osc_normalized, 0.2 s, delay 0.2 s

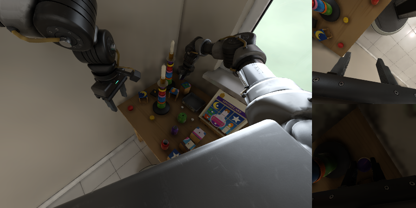R 685 -447 69, 24 -2 -97, -3 -100 1, 32. L 411 17 316, 0 0 -100, -76 65 0, 63. Base. Head -20 54. Camera 118 -26 660, 55 -20 -81, -34 -94 0

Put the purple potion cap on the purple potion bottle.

[-0.227, 0.127, 0.124, -0.052, 0.078, 0.460, 0.98, 0.000, 0.000, 0.000, 0.000, 0.000, 0.000, -0.15, 0.000, 0.000, 0.000, 0.000, 0.000]
